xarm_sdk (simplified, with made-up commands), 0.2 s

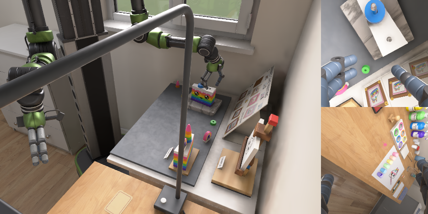R 565 -386 296, 62 -19 -76, 77 -1 64, 126, tips 0 -75 146, 12 74 147, -12 74 147. L 423 475 192, -1 -3 -100, 20 98 -4, 53, tips 0 36 145, 12 -35 147, -12 -35 146. Base. Camera 1164 -356 835, -67 45 -59, 56 83 0
right.set_servo_cartesian([565.2, -385.9, 296.2, 140.0, 7.8, 82.6])
right.set_gripper_position(850)
right.move_thumb(0.0, -74.9, 145.6)
right.move_index(11.5, 73.7, 146.7)
right.move_middle(-11.5, 73.7, 146.7)
left.set_servo_cartesian([422.6, 475.1, 191.9, -178.0, -0.1, 168.7])
left.set_gripper_position(361)
left.move_thumb(0.0, 35.6, 145.2)
left.move_index(11.5, -35.2, 147.0)
left.move_middle(-11.5, -34.8, 146.2)
base.move(0.0, 0.0, 0.0)

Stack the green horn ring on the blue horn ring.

right.set_servo_cartesian([565.1, -385.9, 296.2, 140.0, 7.8, 82.6])
right.move_index(11.5, 73.6, 146.8)
right.move_middle(-11.5, 73.6, 146.8)
left.set_servo_cartesian([438.3, 473.8, 180.2, -178.9, 0.1, 150.7])
left.set_gripper_position(362)
left.move_thumb(0.0, 35.8, 145.3)
left.move_index(11.5, -35.1, 147.0)
left.move_middle(-11.5, -35.1, 146.2)
